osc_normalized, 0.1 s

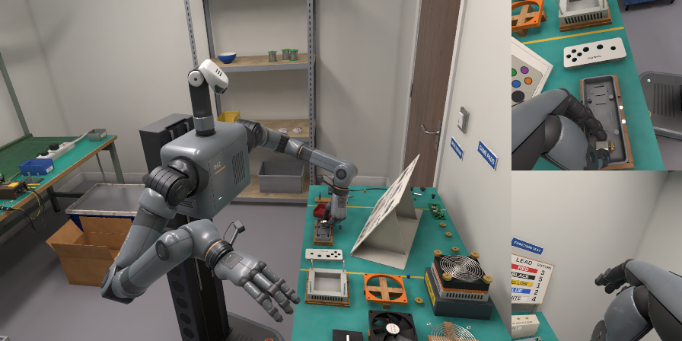R 499 -417 361, 68 -2 -74, 66 -42 62, 96, tips 17 -13 122, 29 106 123, 6 107 125, -18 107 121. L 341 338 37, -51 16 -84, -53 71 46, 2, tips 17 -32 123, 24 -58 125, 6 -44 67, -13 -41 59. Base. Camera 759 -889 910, -46 77 -44, 87 48 -8

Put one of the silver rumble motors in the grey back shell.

[0.000, 0.000, 0.000, 0.000, 0.000, 0.000, -1.00, 0.000, 0.000, 0.000, 0.000, 0.000, 0.000, 0.000, 0.000, 0.000, 0.000, 0.000, 0.000, 0.000, -0.001, -0.004, 0.000, 0.000, 0.000, 0.99, 0.000, 0.000, 0.000, 0.000, 0.000, 0.000, 0.000, 0.000, 0.000, 0.000, 0.000, 0.000, 0.000, 0.000, 0.000]
